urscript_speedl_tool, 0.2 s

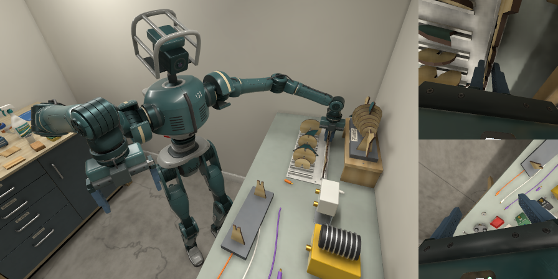R -224 378 338, 0 100 0, 89 0 45, 110. L 560 751 958, 0 100 0, 89 0 -45, 15. Base. Camera 811, -7 58 81, 99 12 0

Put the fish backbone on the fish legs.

speedl(in_tool([0.000, 0.000, 0.000, 0.00, 0.00, 0.00]), a=5) # right
rq_move(0) # right
speedl(in_tool([0.002, 0.003, 0.001, 0.00, 0.00, 0.00]), a=5) # left
rq_move(254) # left
set_base([0.000, 0.000, 0.00])
